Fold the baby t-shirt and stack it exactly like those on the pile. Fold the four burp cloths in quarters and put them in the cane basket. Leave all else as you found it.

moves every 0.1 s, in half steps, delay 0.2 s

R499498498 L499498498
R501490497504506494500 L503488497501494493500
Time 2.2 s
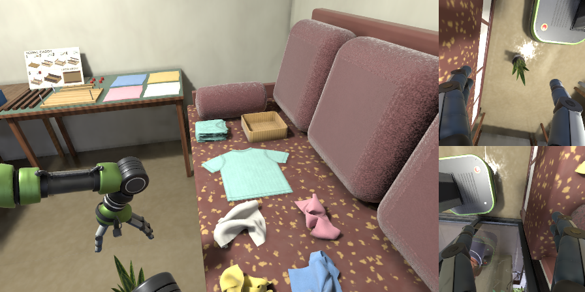C533 R458650288500600500594500533126t500425646i512574647m488574647e413565241 L422659374500600500406500467126t500575645i512426647m488426647e372567338

R504478494509516487500 L508472494502484484500
R505466491512524479500 L512456492503476477500
R506458489515528476500 L515448489505472472500
R506454489516530473500 L517444488504470470500
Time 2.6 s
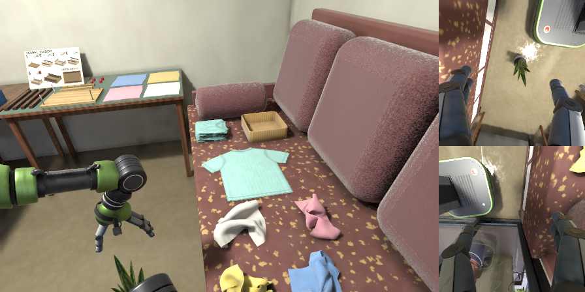C533 R459648288506600503596494527126t500425646i512574647m488574647e409566238 L423656374507600501408506461126t500575645i512426647m488426647e368568336

R507454490516530473500 L517444488503470468500
R507456490516530473500 L519444489503470468500
R509456491517530475500 L519444489503470468500
R508456490519530474500 L519444489504470470500
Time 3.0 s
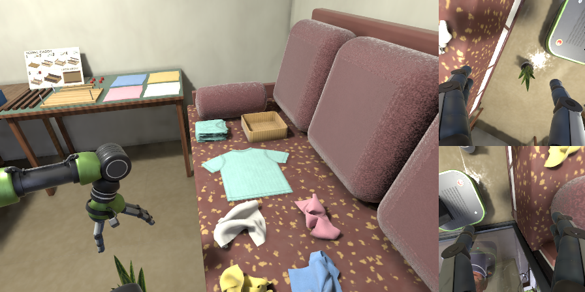C533 R461640286522597509597478509126t500425646i512574647m488574647e399568230 L426647372523597506419522446126t500575645i512426647m488426647e359569331

R508456490519530474500 L517444488504470470500
R508450488519532478500 L517440488500468471500
R507442486522534486500 L514434487493466475500
R508434483525536491500 L514426487486464478500
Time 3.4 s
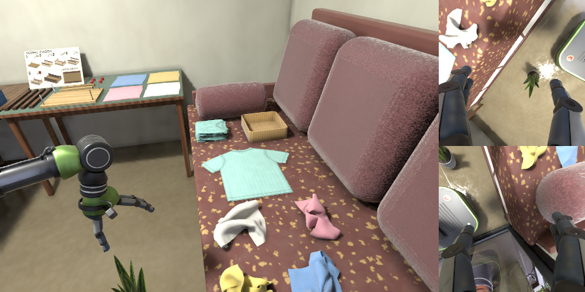C533 R463634285535593514594466492126t500425646i512574647m488574647e393569224 L429639371536593512432534436126t500575645i512426647m488426647e353569326

R508430483526538495500 L513424485482464480500
R510428482527538497500 L511422486480462480500
R508428483526538499500 L511422486480462480500
R510428482526536499500 L509420485480462480500
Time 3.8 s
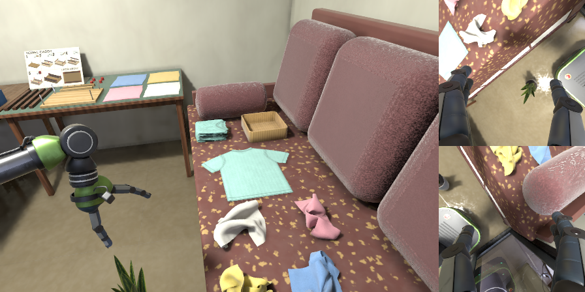C533 R464624283543589518588464469126t500425646i512574647m488574647e385568219 L432628369544589514451537421126t500575645i512426647m488426647e348568323

R508428483528536498500 L511420486480464480500
R507428481527536497500 L510422484478464481500
R509428481527538497500 L511422486479464483500
R510428482527538497500 L511422486481464482500
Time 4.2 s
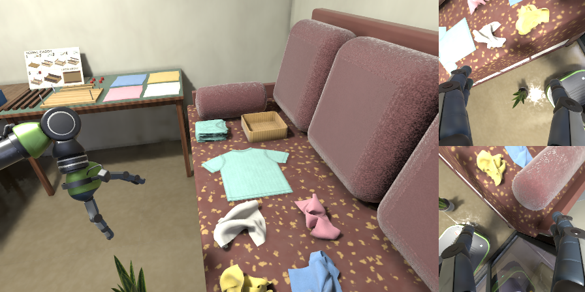C533 R466612281547585521579469447126t500425646i512574647m488574647e380567217 L434615367551585514472531409126t500575645i512426647m488426647e345568320

R510428482528538498500 L511420486480464480500
R508428483528538498500 L510422484480462480500
R508428483528538498500 L510420484480462480500
R508428483527538497500 L510422484480462480500
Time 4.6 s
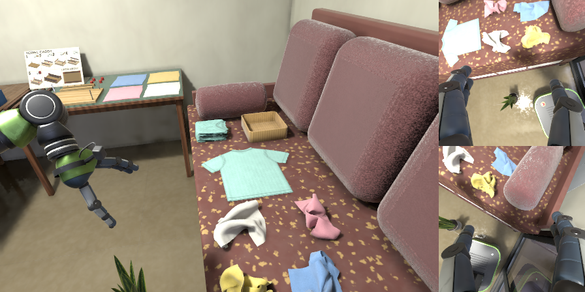C533 R468599278554581523563480425126t500425646i512574647m488574647e373566215 L437601364556581516498521402126t500575645i512426647m488426647e342567316

R508428483525536497500 L510422484480464480500
R508428483525536497500 L513422485480464480500
R508428483528536498500 L513422485480464480500
R508442488523530498500 L510436489484470485500
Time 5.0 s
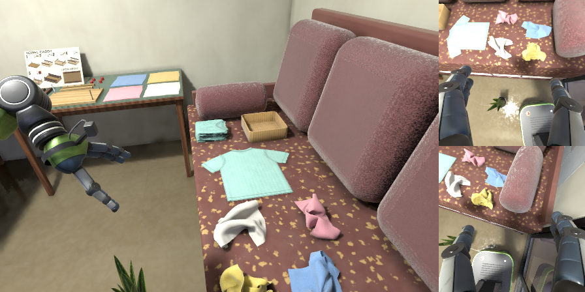C533 R470587275560577523546491411126t500425646i512574647m488574647e368565214 L439588362561577520520509402126t500575645i512426647m488426647e339566313

R503464492 L505460491
L500482496496492495500
hold
L500498500
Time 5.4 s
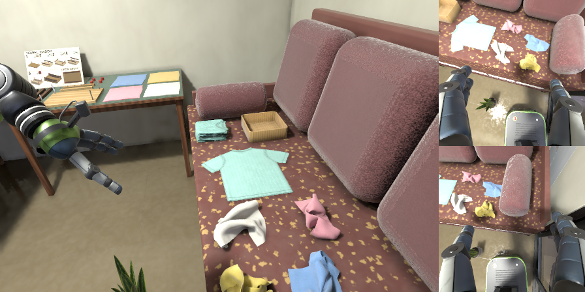C533 R471580273563574523534500406126t500425646i512574647m488574647e365564214 L440580361563575522533501406126t500575645i512426647m488426647e337565312

hold
B499501500
B494505497
B486512492
B476521487
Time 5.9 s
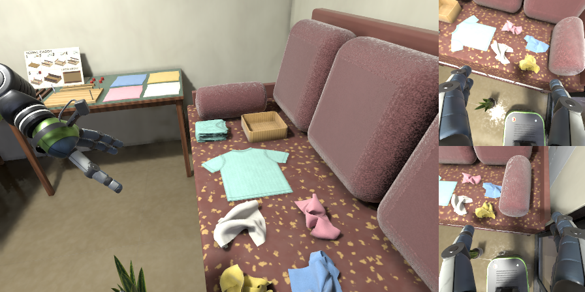C533 R471580273563574523533500406126t500425646i512574647m488574647e365564214 L440580361563574522533500406126t500575645i512426647m488426647e336565312

R488494503 L486498504499500498500 B467529482
B460536478
L489498505 B456540476
B453542475
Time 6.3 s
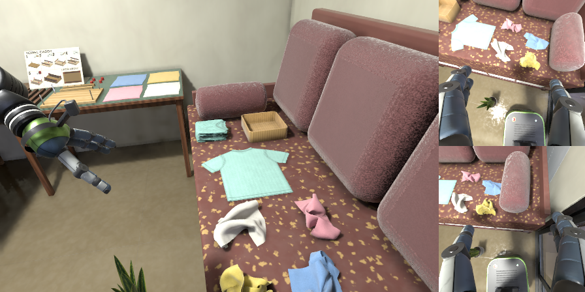C533 R457580273564574520529500404126t500425646i512574647m488574647e344563220 L431580362564574520529501404126t500575645i512426647m488426647e321565320

B453542474
B455541475
B458538477
B463533480
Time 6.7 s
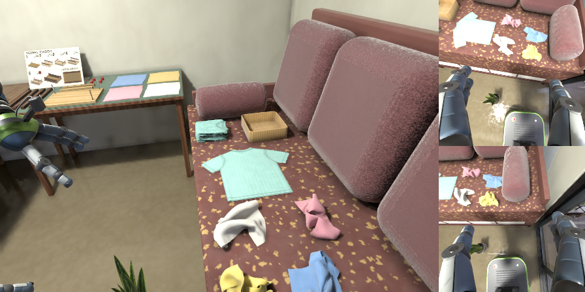C533 R431579277565574515522500402126t500425646i512574647m488574647e316564232 L411580368565574514521500402126t500575645i512426647m488426647e301565333

B471526484
B479519488
B489510493
B497504498
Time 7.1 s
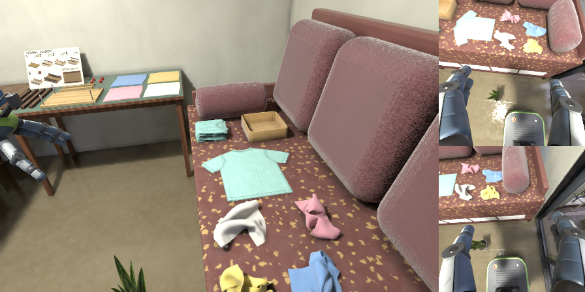C533 R413579281566574511516500401126t500425646i512574647m488574647e298564241 L398579373566574511516500401126t500575645i512426647m488426647e288565343

B500504501
B500510501
B500516500
B500522500
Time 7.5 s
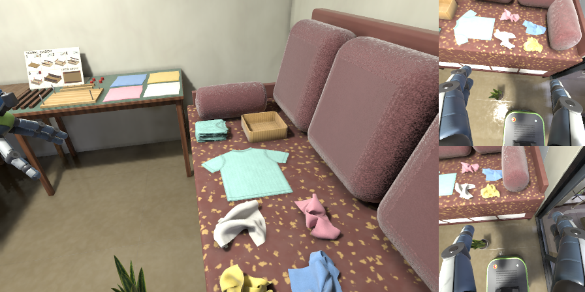C533 R412580282566574511516500401126t500425646i512574647m488574647e297564244 L398580373566574511515500401126t500575645i512426647m488426647e286565346

B500528500
B500533500
B500537500
B500541501
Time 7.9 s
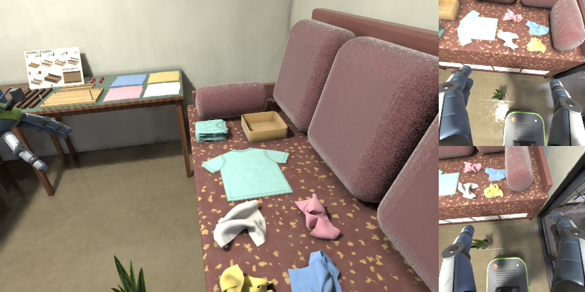C533 R410580293566574511516500401126t500425646i512574647m488574647e295564255 L396580384566574510515500401126t500575645i512426647m488426647e285565357

B500546501
B500550500
B500554500
B500557501
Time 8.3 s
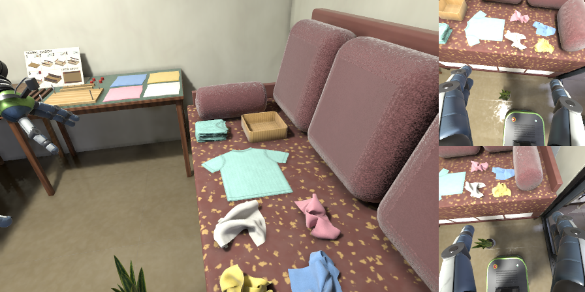C533 R408580308566574511516500401126t500425646i512574647m488574647e293564269 L393580399566574511515500401126t500575645i512426647m488426647e282565371

B500561501
B500563501
B500565501
B500567501
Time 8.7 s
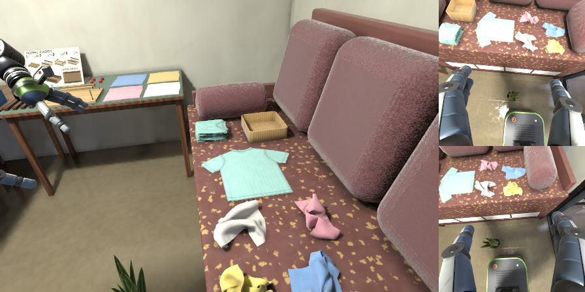C533 R403580336566574511516500401126t500425646i512574647m488574647e288564300 L389580428566574511516500401126t500575645i512426647m488426647e277565402

B500569500
B500570500
B500570501
B500570501
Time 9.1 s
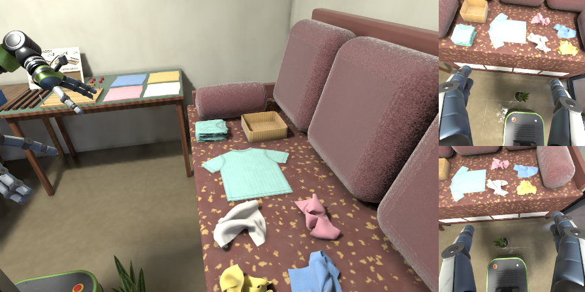C533 R399580362566574511516500401126t500425646i512574647m488574647e285564322 L385580453566574511516500401126t500575645i512426647m488426647e274565424

B500569501
B500568501
B500567501
B500566500
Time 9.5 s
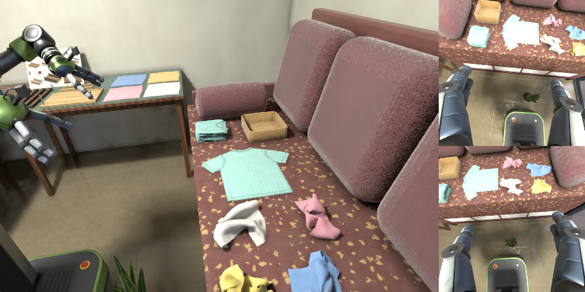C533 R394580396566574511517500401126t500425646i512574647m488574647e279564359 L379580487566574511516500401126t500575645i512426647m488426647e268565461

B500563500
B500560501
B500557501
B500554500
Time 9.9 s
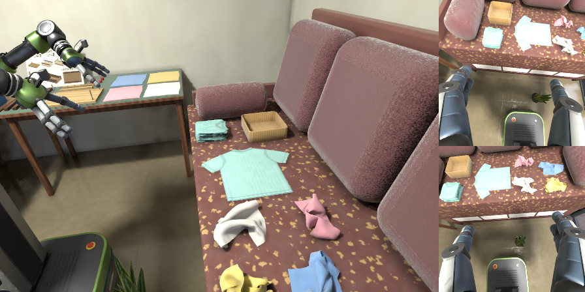C533 R389580424566574511517500401126t500425646i512574647m488574647e275564386 L374580515566574511516500401126t500575645i512426647m488426647e263565488

B500551500
B500547501
B500542501
B500537500
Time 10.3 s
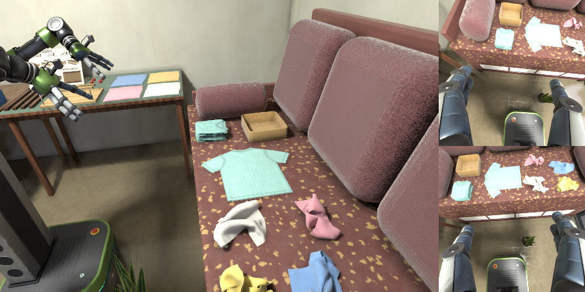C533 R386580447566574511517500401126t500425646i512574647m488574647e271564408 L371580538566574511516500401126t500575645i512426647m488426647e260565510

B500532500
B500527500
B500521501
B500516500
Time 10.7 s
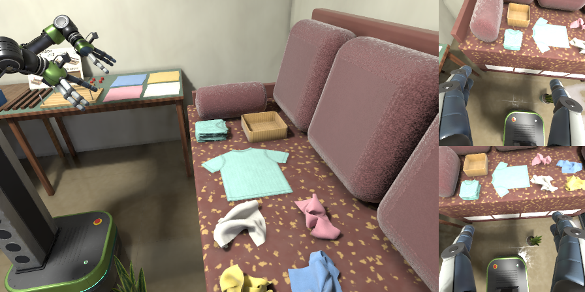C533 R383580462566574511517500401126t500425646i512574647m488574647e269564422 L368580554566574511516500401126t500575645i512426647m488426647e257565524

B500511500
hold
hold
hold
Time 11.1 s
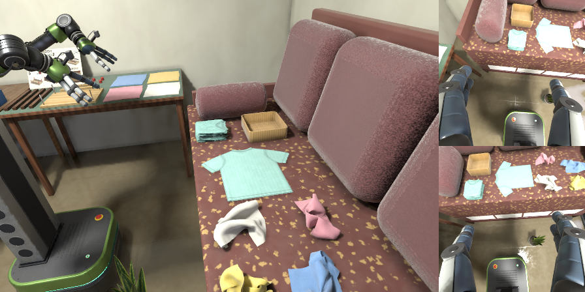C533 R382580468566574511517500401126t500425646i512574647m488574647e268564427 L367580560566574511517500401126t500575645i512426647m488426647e256565529

hold
hold
hold
hold
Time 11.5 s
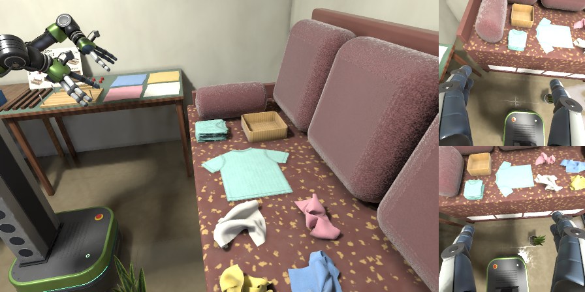C533 R382580468566574512517500401126t500425646i512574647m488574647e268564427 L367580559566574511517500401126t500575645i512426647m488426647e256565529

B502500500
B508500500
B516499499
B524499499
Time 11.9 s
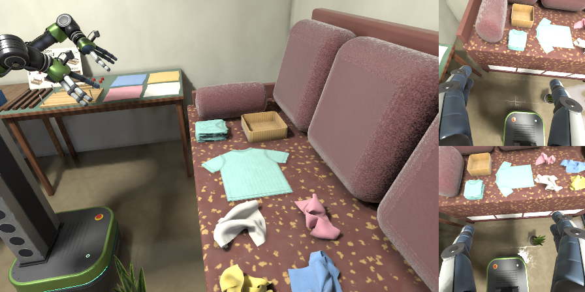C533 R382580468566574511517500401126t500425646i512574647m488574647e269564427 L367580559566574511517500401126t500575645i512426647m488426647e258565529

B531499499
B538498499
B544498499
B549498498
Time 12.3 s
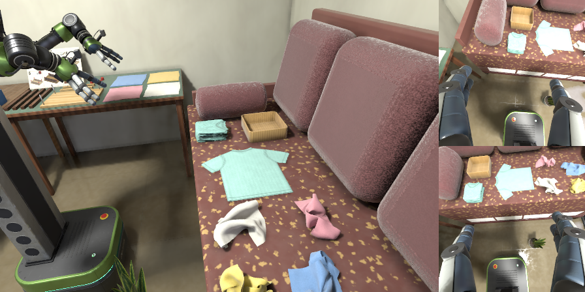C533 R391579469566574511517500401126t500425646i512574647m488574647e277564428 L376579560566574511516500401126t500575645i512426647m488426647e266565530

B553498498
B557497498
B561497498
B563497498
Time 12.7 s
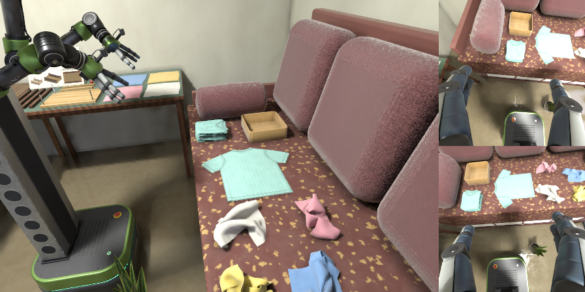C533 R415580471566574511516500401126t500425646i512574647m488574647e304564431 L400580562566574511516500401126t500575645i512426647m488426647e293565533

B564498498
B564497498
B564497498
B563497498
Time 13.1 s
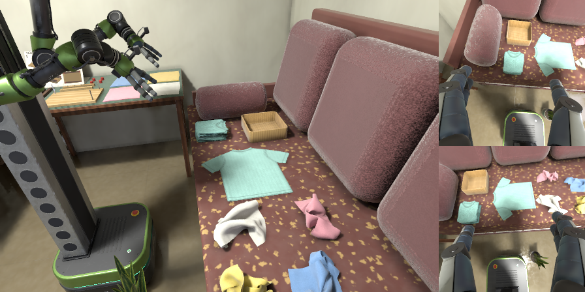C533 R443580473566574511516500401126t500425646i512574647m488574647e331564434 L429580565566574510515500401126t500575645i512426647m488426647e321565536

B560498498
B557498498
B553498498
B548498499
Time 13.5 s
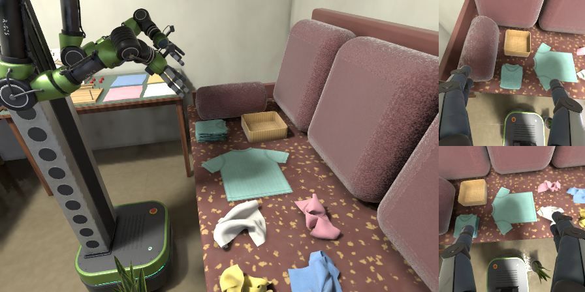C533 R466580475566574510515500401126t500425646i512574647m488574647e351564437 L453580567566574510515500401126t500575645i512426647m488426647e341565539

B542498499
B536498499
B529498499
B522499499
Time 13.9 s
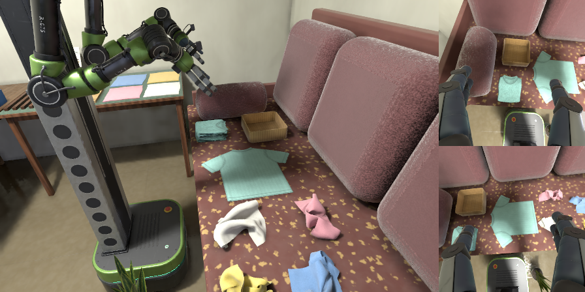C533 R489580477566574510515500401126t500425646i512574647m488574647e375564439 L476580569566574510514500401126t500575645i512426647m488426647e366565541

B515500499
B507500500
hold
hold
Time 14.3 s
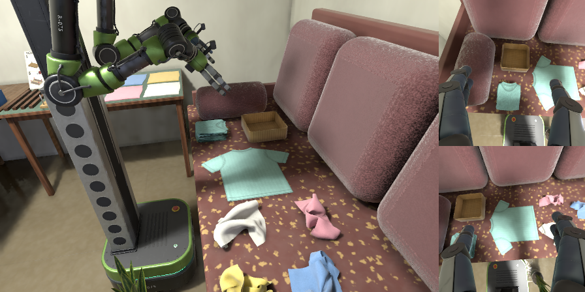C533 R498580478566574510514500401126t500425646i512574647m488574647e382564440 L485580569566574509514500401126t500575645i512426647m488426647e373565542

hold
hold
hold
R509506496500504504500t500506500i500494500m500494500 L520502506511508495500t500494500i500506500m500506500
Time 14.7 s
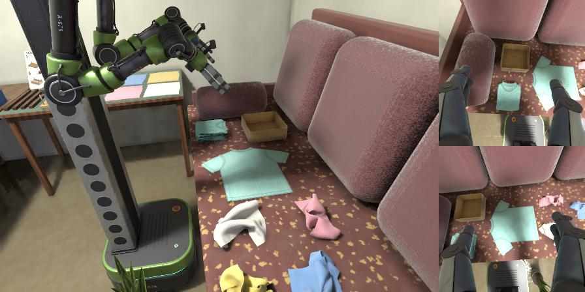C533 R497580478566574510514500401126t500425646i512574647m488574647e382564440 L484579569566574510514500401126t500575645i512426647m488426647e373565542

R515510493501508506500t500512500i500488500m500488500 L538504511523516487500t500488500i500512500m500512500
R518514492501512508500t500511500i500489500m500489500 L552502514532524483500t500488500i500512500m500512500
R520516491502512510500t500511499i500490499m500490499 L559502513535526480500t500489500i500511500m500511500
R521516488502512510500t500511500i500489500m500489500 L560500512536526482500t500489500i500511500m500511500
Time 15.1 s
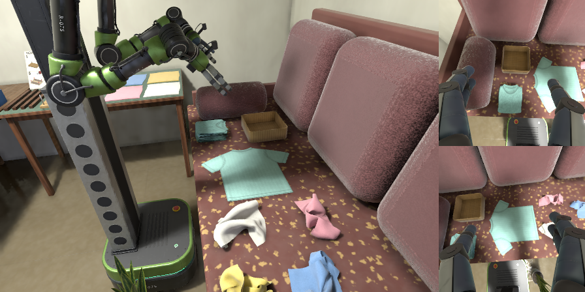C533 R499581477565576508512501401113t500434646i512564647m488564647e384564440 L488580571569571511509507401114t500566646i512435647m488435647e375566544

R523514487502514510500t500511500i500489500m500489500 L561500508536528482500t500489500i500511500m500511500
R521514488502514510500t500512500i500488500m500488500 L559498504536528482500t500489500i500511500m500511500
R522514490502514510500t500511500i500489500m500489500 L558498502536528482500t500489500i500511500m500511500
R519514489501512508500t500511500i500489500m500489500 L558496498536528482500t500489500i500511500m500511500
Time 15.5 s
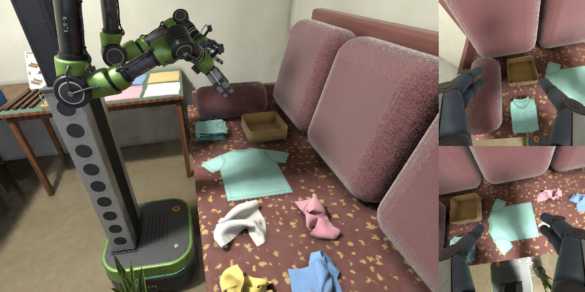C533 R502583475561579505505502400087t500447646i512552647m488552647e389566442 L498580572578561513496526404087t500553646i512449647m488449647e381567548

R519512489501512508500t500512500i500488500m500488500 L557494496536530482500t500489500i500511500m500511500
R521512488501514508500t500512500i500488500m500488500 L555494490534530482500t500489500i500512500m500512500
R521510488502514510500t500512500i500488500m500488500 L554494489534530482500t500488500i500512500m500512500
R521510488502514510500t500511500i500488500m500488500 L552494485534530482500t500488500i500512500m500512500
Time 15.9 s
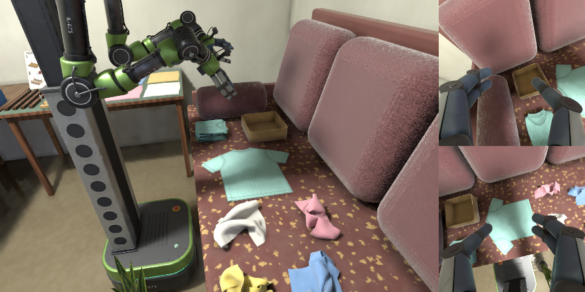C533 R506586474557582501497504400059t500462646i512538647m488538647e393567442 L508579572586550511485546412061t500539646i512462647m488462647e387568551

R519510489502514510500t500507498i500494499m500494499 L553494482534530482500t500495499i500504499m500504499
R519510489501514508500t500503500i500497500m500497500 L551494481535532484500t500487496i500510497m500510497
R519508489501514508500t500506499i500496499m500496499 L549494478533532485500t500496499i500503499m500503499
R519508489501514508500t500513496i500490497m500490497 L548494476533532485500t500490498i500508499m500508499
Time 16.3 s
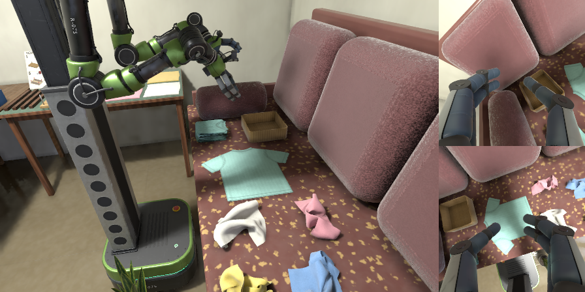C533 R509588472553585499490504401036t500473645i512526647m488526647e396567443 L516579570591541505477561424038t500528646i512473647m488473647e391568553

R522506490501514508500t500503499i500497499m500497499 L548494474533532485500t500503502i500499502m500499502
R522506490503514507500t500496501i500502501m500502501 L546494470533532485500t500497500i500502500m500502500
R520506491504514509500i500504502m500504502 L543496469533532485500t500505502i500497501m500497501
R519506489504514509500 L542494468533532485500
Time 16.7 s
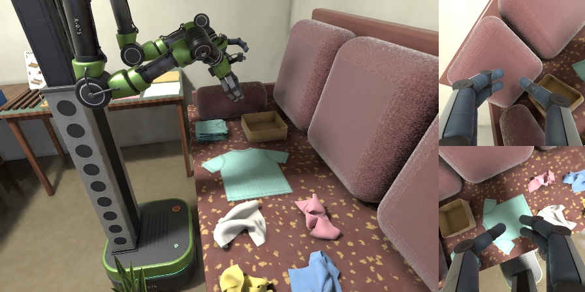C533 R513589470548588495481505402023t500481643i512520645m488520645e402568444 L526578566595532494470578444026t500521645i512478646m488478646e399569556

R519506489501514508500 L539496465534534487500t500504501
R519506489501514508500 L539496465534534487500
R519504489503514507500 L537498461534534487500
R519504489503514507500 L535498462532534488500
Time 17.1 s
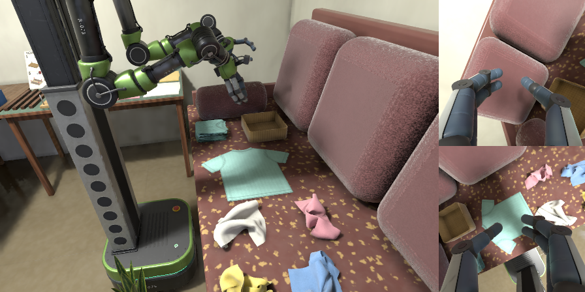C533 R517591468543590493473505404031t500475645i512524647m488524647e407569445 L533577560595527482469588466031t500525646i512476647m488476647e405568557

R519502489503514507500 L535498460532534488500
R519502489503514507500 L532500459532534488500
R520502491503514507500 L530500460532534488500
R520502491503514507500 L527502457532534488500
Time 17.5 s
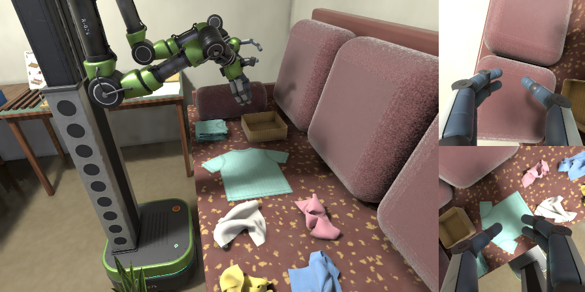C533 R520592467539592492467506406031t500475645i512524647m488524647e410569445 L538577554592525470470594486032t500525646i512476647m488476647e410568557

R520502491503514507500 L527502457532534488500
R520500491503514507500 L525504458533536490500
R519500489503516507500 L525504458533536490500
R519500489502516505500 L522504457533536490500
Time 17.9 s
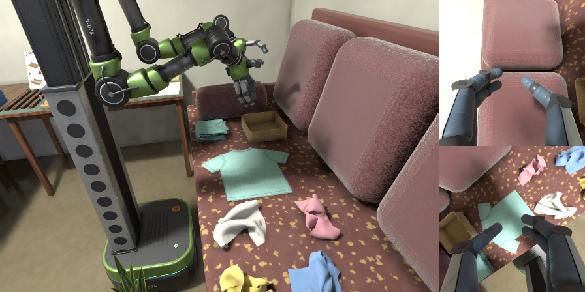C533 R523592465534594490458506409031t500475645i512524647m488524647e416569446 L544577546586525456477597511032t500525646i512476647m488476647e417566558

R518498492502514505500 L520506458531536490500
R518498492502514505500 L519506459531536490500
R518496492503514507500 L517506459531534490500
R520498491503514507500 L515508460531534490500
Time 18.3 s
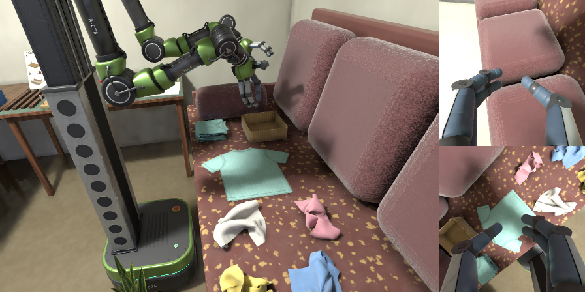C533 R527592464529595489450506413031t500475645i512524647m488524647e421568446 L548579539577530444487594532032t500525646i512476647m488476647e424565557

R520496491503516507500 L515506460533536490500
R519496489502516505500 L513508461533536491500
R517496490504516505500 L513508461532536492500
R518496492504514505500 L510508465532536492500
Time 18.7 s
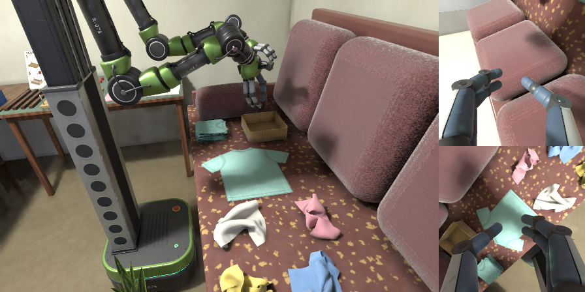C533 R530592462524596489443505418031t500475645i512524647m488524647e426568447 L551580533567536435500587549032t500525646i512476647m488476647e429563556

R518496492505514506500 L510508465532536492500
R518494492502514505500 L508508465532536492500
R520492491502516505500 L507508468532536492500
R518494492502516505500 L506510469532536494500
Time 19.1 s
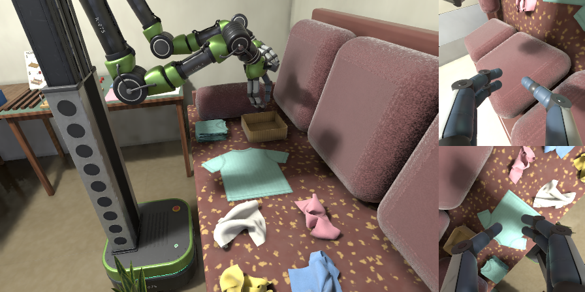C533 R533592461520597489436505423031t500475645i512524647m488524647e430567447 L552582526555546430516577562032t500525646i512476647m488476647e435560554

R519492494504516505500 L506508471532536494500
R518492492504514505500 L507508473531536495500
R518492492504514505500 L505506473531536495500
R518490492504514505500 L505506476532536494500
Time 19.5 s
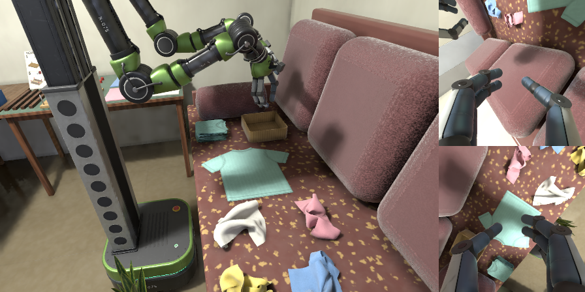C533 R537591459516598489430504429031t500475645i512524647m488524647e434566447 L554584521542557429532564570032t500525646i512476647m488476647e440558552

R519492494504516505500 L505506478532536494500
R519490494504516505500 L505506478532536494500
R520490491504516505500 L504504480531536495500
R518490492504514505500 L504502480531536495500
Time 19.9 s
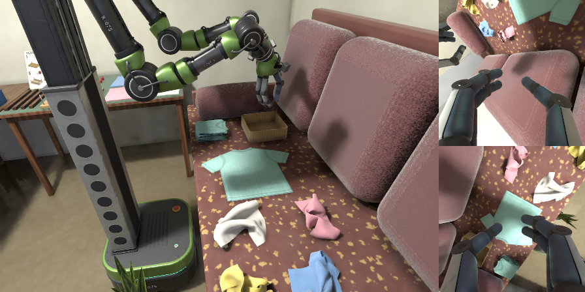C533 R540590458513599491425504434031t500475645i512524647m488524647e438565447 L555586518531567432546552572032t500525646i512476647m488476647e444556550

R518488492504514505500 L505500482531536495500
R519488494504516505500 L504500485533536496500
R519488494504516505500 L505500487533536496500
R519488494503516503500 L506498489533536496500
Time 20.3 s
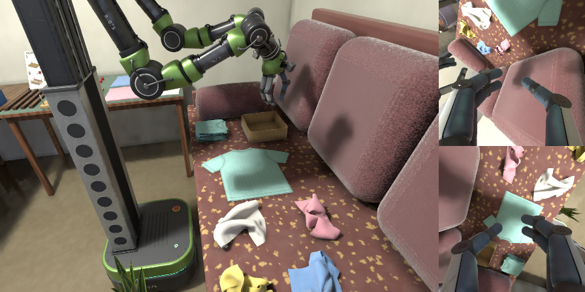C533 R543589457509599492419503442031t500475645i512524647m488524647e443563447 L556587514519578441564536568032t500525646i512476647m488476647e450552547

R519488494503516503500 L506496489533536496500
R519486494503516503500 L507494490533536496500
R518486492503514503500 L507492490531536497500
R518486492504514505500 L507492492531536497500
